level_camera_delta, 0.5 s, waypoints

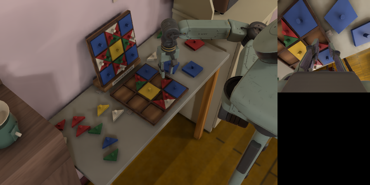R 114 1064 996, 0 100 0, 95 0 32, 30. Base. Camera 1133, -1 77 63, 100 1 0

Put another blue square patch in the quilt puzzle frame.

R525504589500498500499 B500500500
